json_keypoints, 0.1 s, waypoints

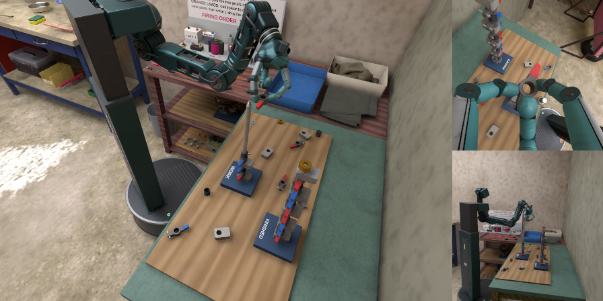R 190 -571 416, -53 -42 -73, -52 85 -10, 27, tips 0 -22 142, 19 11 156, 19 -11 99. Base. Camera -241 -1007 842, 39 56 -73, 83 -56 2
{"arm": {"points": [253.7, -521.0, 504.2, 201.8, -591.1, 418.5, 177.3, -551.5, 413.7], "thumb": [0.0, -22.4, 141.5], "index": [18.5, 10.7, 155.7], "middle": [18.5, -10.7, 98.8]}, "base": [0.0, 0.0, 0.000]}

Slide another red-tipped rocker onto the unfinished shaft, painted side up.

{"arm": {"points": [243.1, -504.0, 503.0, 187.9, -568.5, 416.5, 170.7, -540.7, 413.1], "thumb": [0.0, -19.1, 139.9], "index": [13.6, 7.9, 153.8], "middle": [18.6, -10.3, 98.8]}, "base": [0.0, 0.0, 0.001]}
